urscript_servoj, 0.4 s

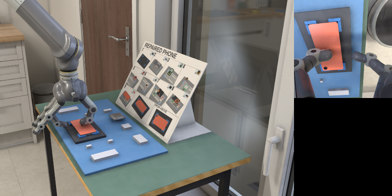R joints -37 58 -48 104 45 55 126, 598 2 38, 0 0 -100, -100 6 0, 43, tips 0 -35 160, 30 125 157, 0 31 160, -30 125 157. Torso joints 798. Base. Camera 408 -1069 553, 38 85 -36, 91 -40 0
servoj([-0.6450, 1.0166, -0.8452, 1.8160, 0.7846, 0.9668, 2.2018])
rq_move(183)
set_thumb([0.000, -0.035, 0.160])
set_index([0.030, 0.125, 0.157])
set_middle([0.000, 0.031, 0.160])
set_ring([-0.030, 0.125, 0.157])
set_torso([0.798])
set_base([0.000, 0.000, 0.0000])

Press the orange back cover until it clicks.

servoj([-0.6794, 0.9514, -0.8932, 1.8435, 0.7157, 1.0108, 2.2159])
rq_move(127)
set_thumb([0.000, -0.053, 0.176])
set_index([0.030, 0.124, 0.157])
set_middle([0.000, 0.048, 0.177])
set_base([0.000, 0.000, 0.0001])
